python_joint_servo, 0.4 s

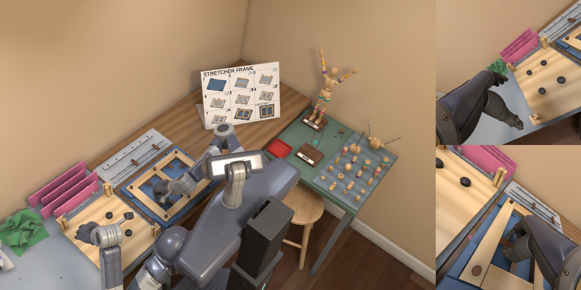R joints 28 74 -104 121 33 -85 99, 396 -30 16, -1 10 -99, 100 0 -1, 8, tips 15 30 124, 16 61 126, 7 45 63, -11 42 56, -22 41 51. L joints -99 -66 140 129 76 -112 27, 347 321 203, 0 0 -100, -100 0 0, 96, tips 15 12 123, 21 -106 124, 4 -106 125, -13 -107 122, -28 -104 102. Torso joints 500. Base. Camera -335 659 1571, 37 -54 -76, -76 -64 9
right.servo_j([0.490, 1.299, -1.809, 2.105, 0.568, -1.492, 1.736])
right.gripper.move(0.008)
right.move_thumb(0.015, 0.030, 0.124)
right.move_index(0.016, 0.061, 0.126)
right.move_middle(0.007, 0.045, 0.063)
right.move_ring(-0.011, 0.042, 0.056)
right.move_little(-0.022, 0.041, 0.051)
left.servo_j([-1.735, -1.158, 2.440, 2.251, 1.324, -1.951, 0.466])
left.gripper.move(0.096)
left.move_thumb(0.015, 0.012, 0.123)
left.move_index(0.021, -0.106, 0.124)
left.move_middle(0.004, -0.106, 0.125)
left.move_ring(-0.013, -0.107, 0.122)
left.move_little(-0.028, -0.104, 0.102)
torso.move(0.500)
base.move(0.000, 0.000, 0.000)

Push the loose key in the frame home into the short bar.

right.servo_j([0.489, 1.302, -1.804, 2.106, 0.574, -1.497, 1.733])
right.gripper.move(0.013)
right.move_thumb(0.015, 0.027, 0.124)
right.move_index(0.015, 0.066, 0.126)
right.move_middle(0.007, 0.045, 0.068)
right.move_ring(-0.010, 0.040, 0.060)
right.move_little(-0.021, 0.039, 0.056)
